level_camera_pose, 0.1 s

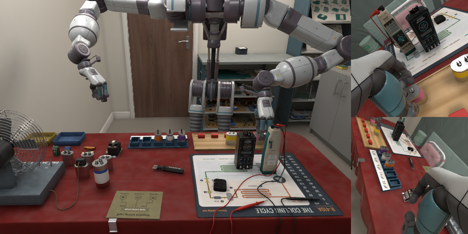R -378 405 1157, -1 100 -1, 70 0 -71, 10, tips 24 37 133, 26 80 136, 8 54 93. L 402 533 1047, 0 100 1, -3 -1 100, 44, tips 21 -26 153, 34 -90 155, 9 -90 155. Base. Camera 600, 0 39 92, 100 1 0
R406601539499600499570500429010t500500500i500500500m500500500 L600633512500600501497499600044t500500500i500500500m500500500 B500500500

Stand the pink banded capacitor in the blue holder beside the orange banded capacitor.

Rm500500499 L601635512500600501497499600044
